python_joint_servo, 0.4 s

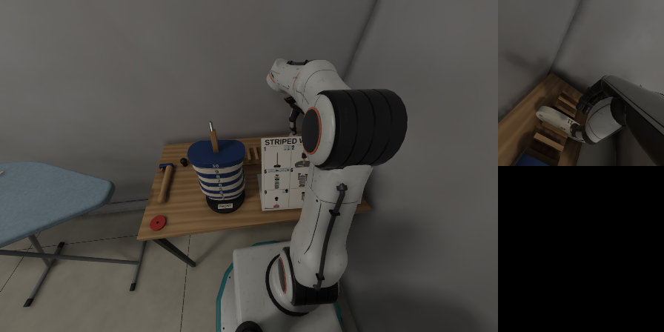R joints 4 14 94 -65 88 73, 605 -174 161, 0 -1 -100, -1 -100 1, 37, tips 22 38 177, 30 96 178, 6 96 178, -18 97 172, -39 100 155. Torso joints 305. Base. Camera 18 146 647, 64 -8 -76, -13 -99 0
arm.servo_j([0.072, 0.243, 1.638, -1.135, 1.534, 1.272])
arm.gripper.move(0.037)
arm.move_thumb(0.022, 0.038, 0.177)
arm.move_index(0.030, 0.096, 0.178)
arm.move_middle(0.006, 0.096, 0.178)
arm.move_ring(-0.018, 0.097, 0.172)
arm.move_little(-0.039, 0.100, 0.155)
torso.move(0.305)
base.move(0.000, 0.000, 0.000)

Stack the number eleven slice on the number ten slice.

arm.servo_j([0.067, 0.298, 1.721, -1.127, 1.409, 1.421])
arm.gripper.move(0.028)
arm.move_thumb(0.022, 0.046, 0.175)
arm.move_index(0.030, 0.092, 0.177)
arm.move_middle(0.006, 0.093, 0.177)
arm.move_ring(-0.018, 0.095, 0.172)
arm.move_little(-0.039, 0.098, 0.155)
